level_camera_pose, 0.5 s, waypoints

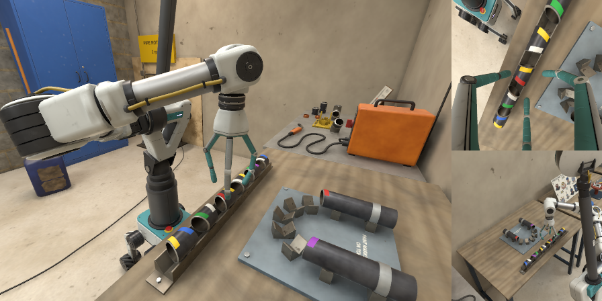R 14 294 458, 0 100 0, 82 0 -57, 80, tips 0 -47 199, 40 23 199, -40 23 199. Camera 392, 1 39 92, 100 -2 0
R504574364500600500582500443080t500500500i500500500m500500500

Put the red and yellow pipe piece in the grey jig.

R504581365500600500586500448080
